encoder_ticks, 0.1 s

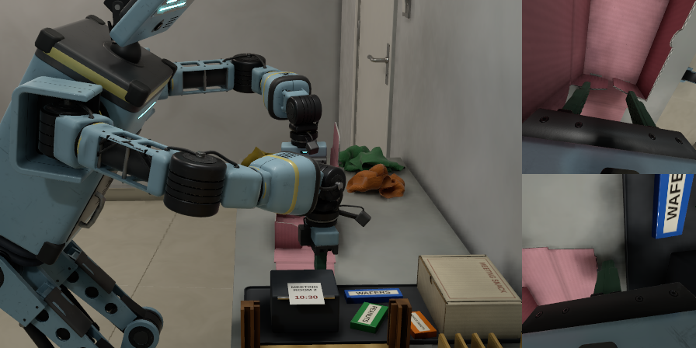R joints 113 37 -95 86 84 -80 38, 571 -219 14, -1 0 -100, 20 -98 -1, 0. L joints 123 33 -99 98 90 -81 -24, 531 148 78, 2 -1 -100, -100 -3 -2, 65. Torso joints 345. Base. Camera 553 -1576 662, -7 95 -30, 100 7 0
3332,2470,968,3024,3007,1143,2479,0,3449,2427,920,3158,3070,1128,1775,65,345,0,0,2048

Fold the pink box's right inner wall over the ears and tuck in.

3330,2457,968,3023,3000,1144,2494,0,3437,2426,910,3159,3060,1137,1776,66,344,0,0,2048
